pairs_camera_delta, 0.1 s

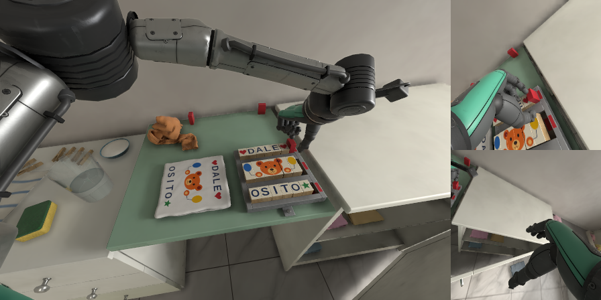R 456 0 46, 7 72 69, 24 -69 68, 96, tips 15 -12 123, 21 106 124, 4 106 125, -13 107 122, -28 104 102. L 190 -24 442, 6 71 70, 12 69 -71, 23, tips 15 -21 124, 16 -75 127, 6 -43 74, -10 -40 66, -21 -39 59. Base. Head 15 28. Camera 376, -7 -71 -70

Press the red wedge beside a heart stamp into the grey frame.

R: position x=-1 y=+0 z=-1 rotation rx=+0.1 ry=+0.0 rz=+0.0 | L: position x=-21 y=-12 z=+6 rotation rx=+0.2 ry=+3.7 rz=+5.0 grip=-1 thumb thumb_x=+0 thumb_y=+0 thumb_z=+0 index index_x=-1 index_y=+3 index_z=-1 middle middle_x=+0 middle_y=+0 middle_z=+0 ring ring_x=+0 ring_y=+0 ring_z=+0 little little_x=+0 little_y=+0 little_z=+0 | base forward=+0 left=+0 turn_left=+0.0
